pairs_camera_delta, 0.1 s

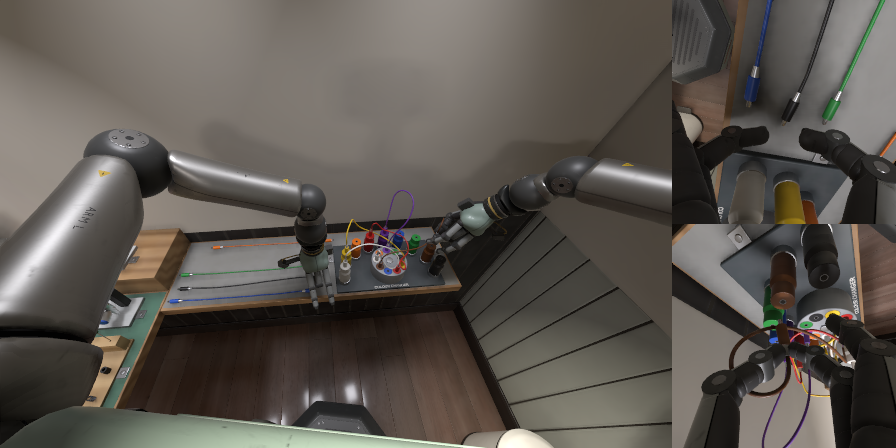R 302 25 671, -51 40 76, -35 71 -61, 0, tips 0 -7 143, 23 48 152, 0 10 147, -23 46 149. L -64 155 713, -2 64 77, -30 -74 60, 25, tips 0 22 129, 23 -99 132, 0 -21 131, -23 -102 129. Base. Camera 1511, 0 -69 -72

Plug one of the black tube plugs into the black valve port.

R: position x=+0 y=+0 z=+0 thumb thumb_x=+0 thumb_y=+17 thumb_z=-10 index index_x=+0 index_y=+0 index_z=+0 middle middle_x=+0 middle_y=-33 middle_z=-20 ring ring_x=+0 ring_y=+0 ring_z=+0 | L: position x=+0 y=+0 z=+1 rotation rx=-0.6 ry=+1.7 rz=+1.9 grip=-5 thumb thumb_x=+0 thumb_y=-2 thumb_z=+0 index index_x=+0 index_y=-3 index_z=-3 middle middle_x=+0 middle_y=+3 middle_z=-1 ring ring_x=+0 ring_y=+0 ring_z=+1 | base forward=+0 left=+0 turn_left=+0.0
